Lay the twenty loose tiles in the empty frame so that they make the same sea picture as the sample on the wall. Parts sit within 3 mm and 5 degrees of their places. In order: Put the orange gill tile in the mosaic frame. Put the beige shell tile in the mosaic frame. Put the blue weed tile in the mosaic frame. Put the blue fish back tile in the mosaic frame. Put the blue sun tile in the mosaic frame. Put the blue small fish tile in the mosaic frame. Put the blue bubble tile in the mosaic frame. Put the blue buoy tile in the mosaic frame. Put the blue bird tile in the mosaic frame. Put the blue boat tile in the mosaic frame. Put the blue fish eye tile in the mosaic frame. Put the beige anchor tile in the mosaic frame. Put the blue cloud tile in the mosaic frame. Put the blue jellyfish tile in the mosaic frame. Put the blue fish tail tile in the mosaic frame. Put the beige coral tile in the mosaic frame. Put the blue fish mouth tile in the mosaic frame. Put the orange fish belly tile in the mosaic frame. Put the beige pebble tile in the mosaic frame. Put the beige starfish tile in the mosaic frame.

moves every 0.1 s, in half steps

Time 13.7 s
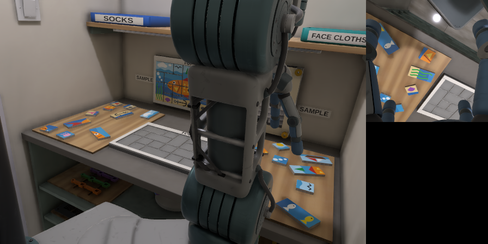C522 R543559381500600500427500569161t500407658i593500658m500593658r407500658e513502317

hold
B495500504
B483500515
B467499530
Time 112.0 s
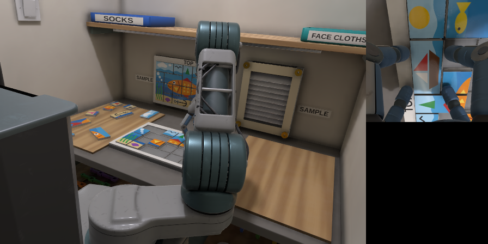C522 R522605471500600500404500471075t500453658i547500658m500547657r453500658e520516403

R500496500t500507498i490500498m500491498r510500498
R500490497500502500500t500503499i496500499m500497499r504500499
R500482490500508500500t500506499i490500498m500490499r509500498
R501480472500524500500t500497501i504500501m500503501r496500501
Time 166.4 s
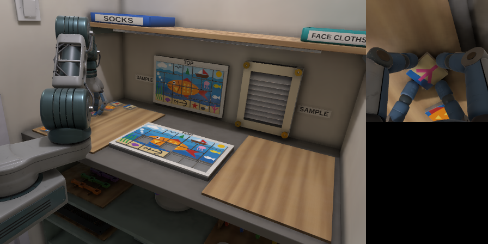C522 R402609532500600500508500600044t500469658i531500658m500532658r468500658e416520465

Rt500500499i499500500m500499500r505500500
Rt500507497i490500496m500490496r509500497
Rt500513495i481500492m500481492r517500493
R500500500t500518492i473500487m500473487r524500488
R500498500t500517493m500474488
R500496500t500516493i475500488
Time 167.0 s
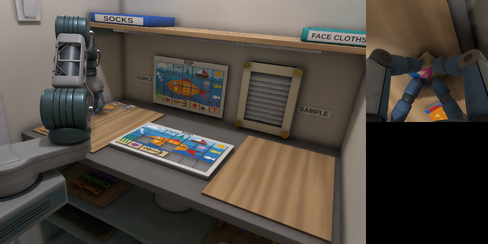C522 R402608532500600500508500600028t500477655i523500655m500524655r476500655e416520465

R500500500t500508497i485500493m500485493r514500494
R500498500t500509496i484500492m500484492r515500493
R500494500t500510496i483500492m500483492r516500492
R500488500i482500491m500482491r517500491
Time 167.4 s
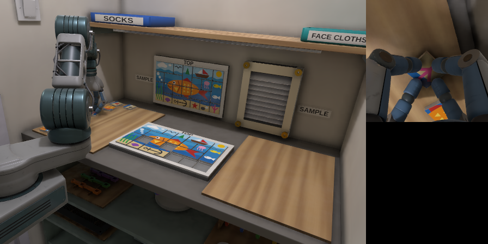C522 R402607532500600500508500600028t500477655i523500655m500523655r476500655e416520465

R502480499
R506470495500498500500
R519468485500494500500
R537474469500488500500
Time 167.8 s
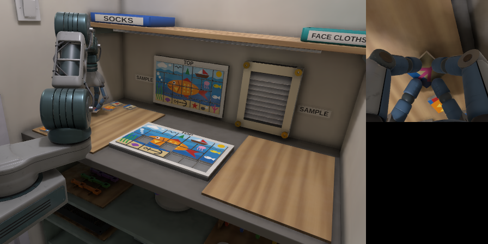C522 R405602530500600500505500600028t500477655i523500655m500523655r476500655e417517462

R557486450500480500500e540482451
R577494432500476500500
R593498417500474500500
R599498412497472500500
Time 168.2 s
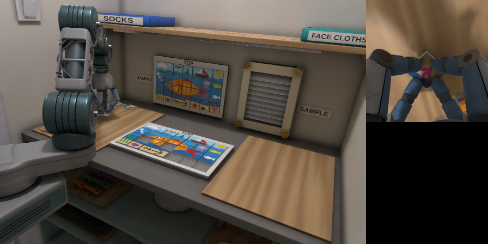C522 R422601515500600501487499599028t500477655i523500655m500523655r476500655e427512449

R602500410497472500500
R602500410498472501500
R602500410500472500500
R602498410499474498500
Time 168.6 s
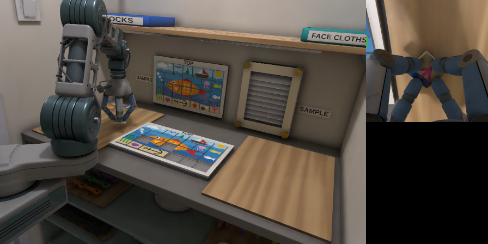C522 R443601497500600501467499594028t500477655i523500655m500523655r476500655e437507432

R602500410499474498500
R603500412499474498500
R605500410498472501500
R602498410498472501500
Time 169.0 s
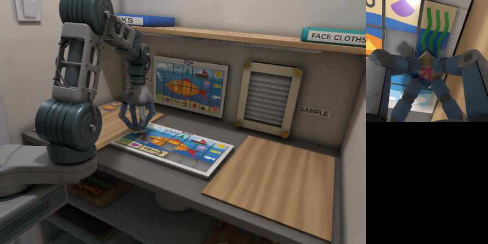C522 R465601478499600500449499586028t500477655i523500655m500523655r476500655e444504418

R602498410499472498500
R602500410499474498500e527504443
R602500410499474498500
R602500410500472500500
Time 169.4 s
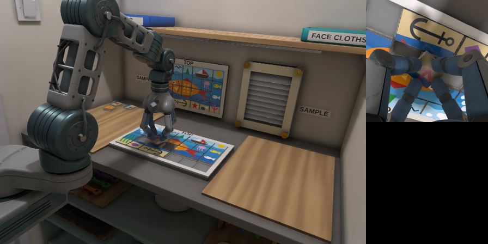C522 R486601459500600500434500575028t500477655i523500655m500523655r476500655e450505406

R602500413500472500500
R602500410499472498500
R601500411499472498500
R596504415499474498500
